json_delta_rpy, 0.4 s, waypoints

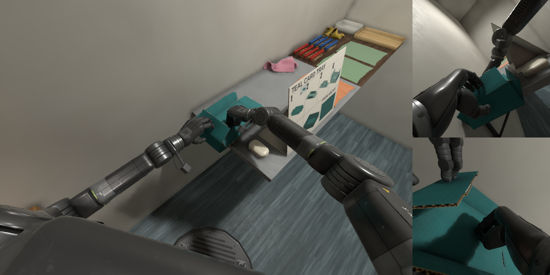R 611 39 816, 16 20 -97, 58 77 25, 0, tips 12 45 120, 23 51 126, 3 51 125, -13 51 122, -27 53 110. L 485 120 875, 61 -37 -70, -60 36 -72, 49, tips 15 -15 125, 21 -78 125, 4 -80 126, -12 -79 122, -28 -81 109. Base. Head 14 52. Camera 71 20 1412, 58 15 -80, 24 -97 0

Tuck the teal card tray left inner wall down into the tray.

{"right": {"position": {"x": -2.3, "y": -0.9, "z": -6.9}, "rotation": {"roll": -0.3, "pitch": 0.6, "yaw": 0.0}, "thumb": {"thumb_x": -0.5, "thumb_y": -1.4, "thumb_z": 1.3}, "index": {"index_x": 0.0, "index_y": -0.5, "index_z": 0.2}, "middle": {"middle_x": -0.1, "middle_y": 0.9, "middle_z": 1.4}, "little": {"little_x": 0.0, "little_y": 0.7, "little_z": -0.1}}, "left": {"position": {"x": -21.2, "y": 13.6, "z": 1.0}, "rotation": {"roll": -6.3, "pitch": -10.3, "yaw": 0.5}, "thumb": {"thumb_x": 0.2, "thumb_y": -0.2, "thumb_z": 0.0}, "index": {"index_x": 0.0, "index_y": -0.5, "index_z": 0.0}, "middle": {"middle_x": -1.0, "middle_y": 0.8, "middle_z": 0.1}, "ring": {"ring_x": 0.0, "ring_y": -0.2, "ring_z": 0.0}, "little": {"little_x": 0.8, "little_y": 0.1, "little_z": 0.0}}, "base": {"forward": 0.0, "left": -0.1, "turn_left": 0.0}}
